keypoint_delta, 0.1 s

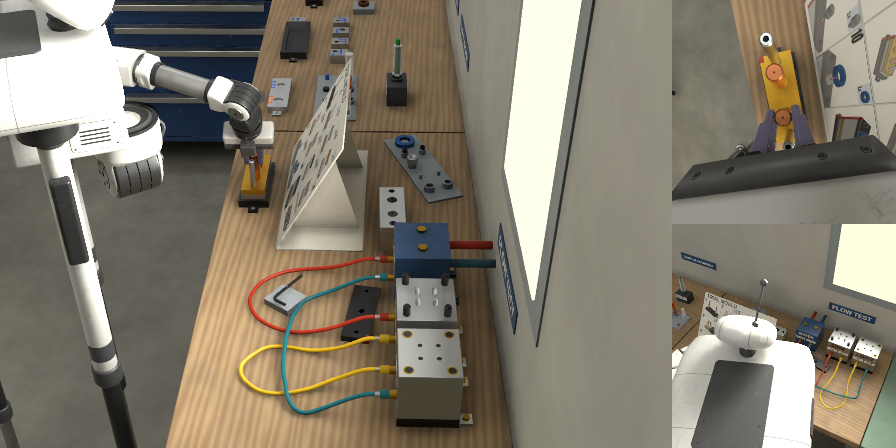R -207 1128 1793, 2 91 42, 100 0 -3, 22. Base. Camera 1230, -1 59 81, 100 1 0

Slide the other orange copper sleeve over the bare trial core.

R500500500460500501540499499 B500500500
